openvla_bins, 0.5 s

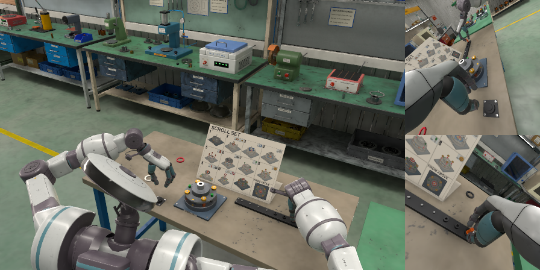R 405 350 1491, 0 87 50, 51 -43 75, 16, tips 21 39 154, 34 76 155, 9 76 154. L -194 224 1609, 2 87 50, -99 -5 12, 27, tips 21 -34 153, 34 -82 155, 9 -82 154. Base. Camera 1104, 0 -87 -50

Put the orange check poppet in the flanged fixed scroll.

128 128 128 128 128 128 34 128 128 128 128 128 128 128 128 128 87 113 206 128 95 109 59 128 128 128 128 128 128 128 128 128 128 128 128
